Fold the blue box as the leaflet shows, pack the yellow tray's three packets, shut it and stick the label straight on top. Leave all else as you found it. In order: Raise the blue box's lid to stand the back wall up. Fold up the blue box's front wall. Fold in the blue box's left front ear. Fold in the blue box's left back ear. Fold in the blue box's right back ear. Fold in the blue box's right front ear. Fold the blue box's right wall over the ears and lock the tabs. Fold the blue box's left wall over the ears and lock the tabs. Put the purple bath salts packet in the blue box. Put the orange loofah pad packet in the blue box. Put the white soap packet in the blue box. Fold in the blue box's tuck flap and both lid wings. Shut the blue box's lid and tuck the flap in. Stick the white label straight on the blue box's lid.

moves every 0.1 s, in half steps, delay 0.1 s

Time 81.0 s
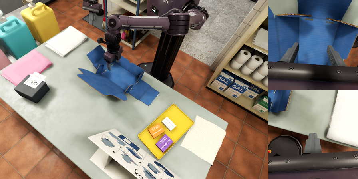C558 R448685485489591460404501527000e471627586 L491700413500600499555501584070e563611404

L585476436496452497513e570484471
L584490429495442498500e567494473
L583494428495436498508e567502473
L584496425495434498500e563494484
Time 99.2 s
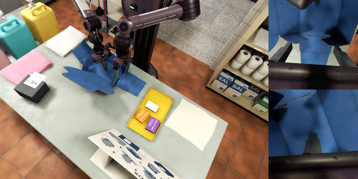C558 R477719418525593472425500434000e422628498 L501698403499600498552502586103e571603421

R499538503
R499530503
R497532504
hold
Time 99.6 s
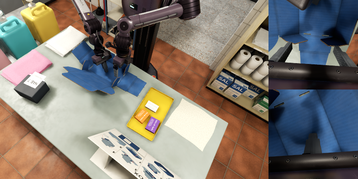C558 R476721417525592470425499434000e422631497 L501698404499600498552502586103e570603421

hold
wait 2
L501500497
L499500494
hold
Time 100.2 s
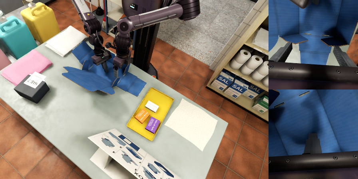C558 R476721417525592471425500434000e422631497 L501698404499600498552502586103e570604421

L501502497
hold
hold
L499516498
